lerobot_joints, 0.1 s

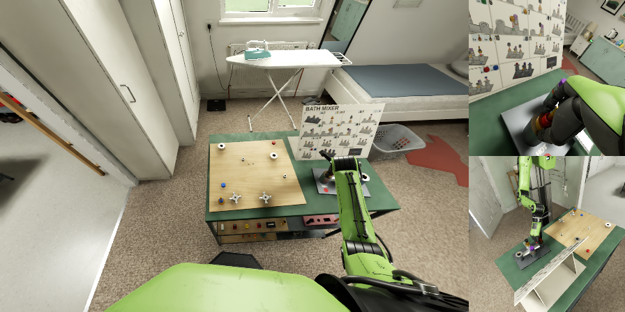R joints 16 27 85 -75 58, 552 -418 84, 10 7 -99, 54 -84 0, 13, tips 11 27 125, 19 65 126, 7 44 70, -10 42 62. Torso joints 786. Base. Camera 124 6 734, 60 5 -80, 9 -100 0
{"j1.pos": 15.7, "j2.pos": 27.4, "j3.pos": 85.0, "j4.pos": -74.7, "j5.pos": 58.1, "grip.pos": 13, "thumb_x.pos": 11.2, "thumb_y.pos": 27.0, "thumb_z.pos": 124.9, "index_x.pos": 18.5, "index_y.pos": 65.4, "index_z.pos": 125.5, "middle_x.pos": 6.6, "middle_y.pos": 43.8, "middle_z.pos": 69.7, "ring_x.pos": -10.0, "ring_y.pos": 41.7, "ring_z.pos": 61.9, "t1.pos": 786.5, "forward.pos": 0.0, "left.pos": 0.0, "turn_left.pos": 0.0}

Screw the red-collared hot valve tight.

{"j1.pos": 15.7, "j2.pos": 27.4, "j3.pos": 85.1, "j4.pos": -74.9, "j5.pos": 58.1, "grip.pos": 0, "thumb_x.pos": 16.6, "thumb_y.pos": 35.1, "thumb_z.pos": 121.8, "index_x.pos": 15.7, "index_y.pos": 59.9, "index_z.pos": 123.5, "middle_x.pos": 6.6, "middle_y.pos": 43.8, "middle_z.pos": 68.9, "ring_x.pos": -9.9, "ring_y.pos": 41.6, "ring_z.pos": 61.6, "t1.pos": 786.5, "forward.pos": 0.0, "left.pos": 0.0, "turn_left.pos": 0.0}
